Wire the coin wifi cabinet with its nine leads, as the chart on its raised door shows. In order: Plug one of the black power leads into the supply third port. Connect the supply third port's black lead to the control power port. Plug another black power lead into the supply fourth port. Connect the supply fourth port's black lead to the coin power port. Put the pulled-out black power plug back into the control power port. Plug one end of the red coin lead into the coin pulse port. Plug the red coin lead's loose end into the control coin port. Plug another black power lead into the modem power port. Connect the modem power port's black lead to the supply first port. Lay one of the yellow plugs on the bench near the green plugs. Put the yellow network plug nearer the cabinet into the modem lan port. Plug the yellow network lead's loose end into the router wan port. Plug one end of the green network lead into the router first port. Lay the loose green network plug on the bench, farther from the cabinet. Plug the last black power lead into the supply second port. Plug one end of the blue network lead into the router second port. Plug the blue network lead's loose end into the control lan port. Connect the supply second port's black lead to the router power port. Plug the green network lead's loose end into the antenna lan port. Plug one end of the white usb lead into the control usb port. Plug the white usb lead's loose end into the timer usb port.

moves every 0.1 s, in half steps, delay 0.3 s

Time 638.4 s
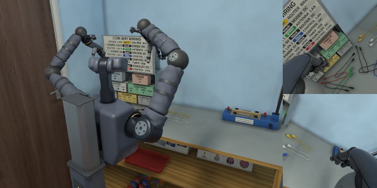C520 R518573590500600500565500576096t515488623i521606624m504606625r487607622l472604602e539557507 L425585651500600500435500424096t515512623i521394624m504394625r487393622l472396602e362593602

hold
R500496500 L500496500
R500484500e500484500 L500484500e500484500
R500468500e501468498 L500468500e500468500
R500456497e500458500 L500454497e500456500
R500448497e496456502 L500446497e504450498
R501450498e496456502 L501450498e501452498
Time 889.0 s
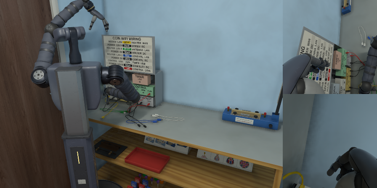C520 R409685760506537593400495508015t515526624i515568625m507543574r490540566l478539560e484657657 L422537692483597515402485485096t515512623i521394624m504394625r487393622l472396602e354533651

R502480473521468494500
R504480471521468494500
R505480473522468493500
R505484470522468493500
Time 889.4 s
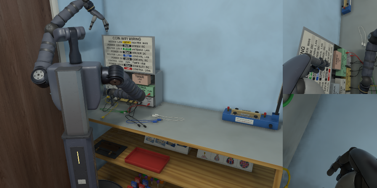C520 R408680754485520597401500485015t515526624i515568625m507543574r490540566l478539560e494652657 L422537692483597515402485485096t515512623i521394624m504394625r487393622l472396602e354533651

R505484470522468493500
R506488468521466491500
R508490470518466492500
R509490471514466491500
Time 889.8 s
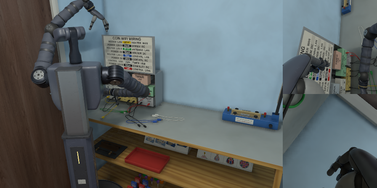C520 R408676747463506593408509463015t515526624i515568625m507543574r490540566l478539560e501645657 L422537692483597515402485485096t515512623i521394624m504394625r487393622l472396602e354533651

R509492468515464489500
R509494468515464489500
R508498467515464489500
R509500468515466489500
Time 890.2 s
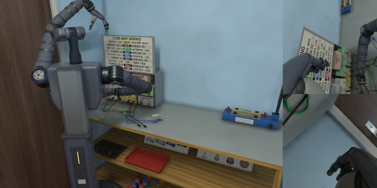C520 R409673740441499581421521442015t515526624i515568625m507543574r490540566l478539560e505638660 L422537692483597515402485485096t515512623i521394624m504394625r487393622l472396602e354533651

R509502468515466489500
R508502470515464489500
R508502470512464486500
R508504470507464485500
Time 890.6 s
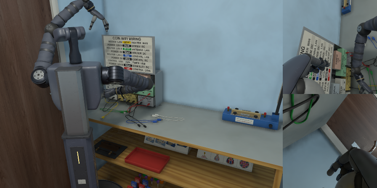C520 R411673732422496563440534428015t515526624i515568625m507543574r490540566l478539560e506633662 L422537692483597515402485485096t515512623i521394624m504394625r487393622l472396602e354533651

R508504470506464484500
R508504470507466482500
R508504470507466482500
R508506470507464482500
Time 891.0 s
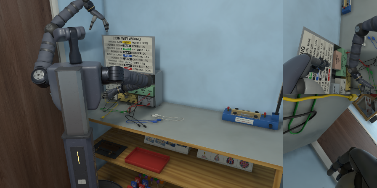C520 R412675724408501539465545418015t515526624i515568625m507543574r490540566l478539560e505628666 L422537692483597515402485485096t515512623i521394624m504394625r487393622l472396602e354533651

R508506470507464482500
R506506471506466484500
R505506470503466481500
R505506470503466479500
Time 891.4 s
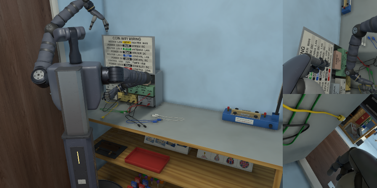C520 R414676717402512515493552415015t515526624i515568625m507543574r490540566l478539560e502623670 L422537692483597515402485485096t515512623i521394624m504394625r487393622l472396602e354533651

R505504470501468477500
R505504470500468476500e472470523
R503504469500468476500e468470525
R503506469500468476500
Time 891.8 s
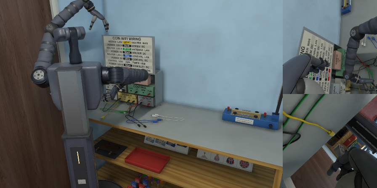C520 R415678709404526491522553418015t515526624i515568625m507543574r490540566l478539560e497619674 L422537692483597515402485485096t515512623i521394624m504394625r487393622l472396602e354533651

R503506469500468476500
R503506469500468476500
R502508467498470475500
R501508469497472470500
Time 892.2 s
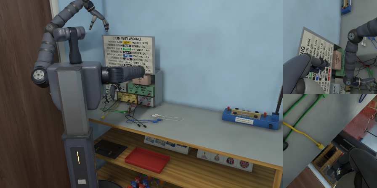C520 R417680702415542470549546426015t515526624i515568625m507543574r490540566l478539560e490613679 L422537692483597515402485485096t515512623i521394624m504394625r487393622l472396602e354533651

R501510469495474469500
R499512470495476469500
R499516470495476469500
R500518473494476471500
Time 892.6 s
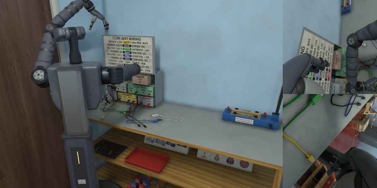C520 R418682694433557452572532438015t515526624i515568625m507543574r490540566l478539560e482610683 L422537692483597515402485485096t515512623i521394624m504394625r487393622l472396602e354533651

R498522477494476471500
R494526482495476472500
R494524489497482476500
R495516493498488485500
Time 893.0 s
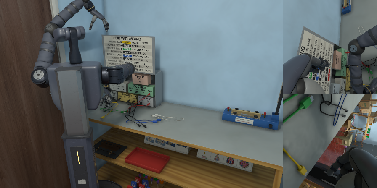C520 R419687688457567440587512451015t515526624i515568625m507543574r490540566l478539560e470611685 L422537692483597515402485485096t515512623i521394624m504394625r487393622l472396602e354533651

R498508499
R500504500500498497500
hold
hold
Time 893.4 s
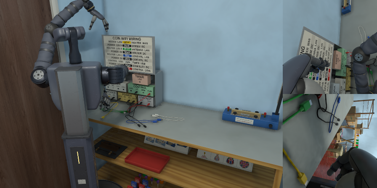C520 R418690687471570435592501460015t515526624i515568625m507543574r490540566l478539560e461614686 L422537692483597515402485485096t515512623i521394624m504394625r487393622l472396602e354533651

R498506499
R500514497
R498532496503500500500
R497548495
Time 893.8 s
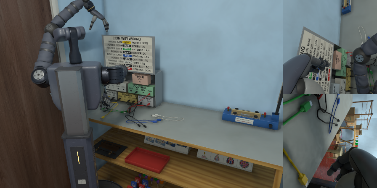C520 R418691687472571435592500460015t515526624i515568625m507543574r490540566l478539560e460614686 L422537692483597515402485485096t515512623i521394624m504394625r487393622l472396602e354533651

R495552493503500500500
R497546492
R498536496503500500500
R500524497
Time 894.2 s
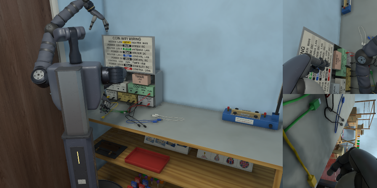C520 R418700686472571436592500460015t515526624i515568625m507543574r490540566l478539560e457620684 L422537692483597515402485485096t515512623i521394624m504394625r487393622l472396602e354533651

R500512497501500498500e492502501
R498506499
hold
hold
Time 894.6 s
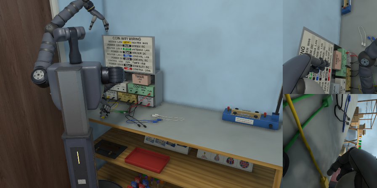C520 R418706685472572437592500460015t515526624i515568625m507543574r490540566l478539560e456623684 L422537692483597515402485485096t515512623i521394624m504394625r487393622l472396602e354534651

hold
R500502500t500505500i500495500
R500504500
Rt500505500i501494500
Rt500505500i500494500
Ri501494500
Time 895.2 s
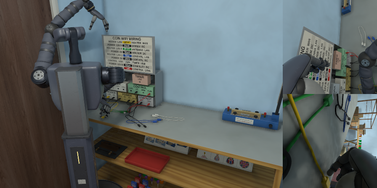C520 R418706685472572437592500460012t515528624i515566626m507543574r490540566l478539560e455623684 L422537692483597515402485485096t515512623i521394624m504394625r487393622l472396602e354534651

Rt500505500i501493500
Rt500504499i501493498
R500500500t502515495i503483494m500500498r500501498l500501498
R500492500t503525490i505475488m500500497r500500497l501500497
